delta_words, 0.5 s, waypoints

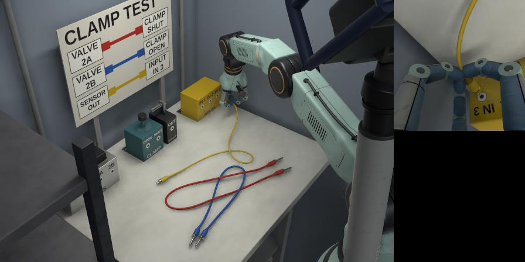R 130 906 1319, 5 99 13, -97 2 24, 0, tips 0 1 131, 9 7 132, -9 6 130. Base. Camera 954, 0 62 79, 100 0 0

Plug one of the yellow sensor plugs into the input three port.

R left 8 down 1 away 10 tipaway 2 cw 1 tipright 2 open 10t500515488i480487481m519488483 B500500500
